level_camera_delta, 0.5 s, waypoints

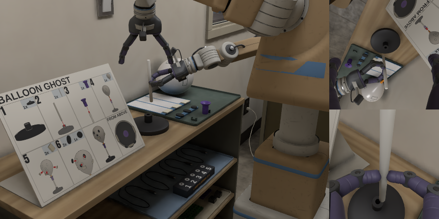R -57 386 1283, -92 38 -5, -8 -6 99, 6, tips 0 -12 130, 0 11 131. L -54 258 1094, 0 94 34, -100 0 0, 126, tips 0 75 146, 0 -74 147. Base. Camera 560, 0 36 93, 100 0 0

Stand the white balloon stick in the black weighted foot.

R496528497494508505494t500503499i500495496 L500500500 B500500500
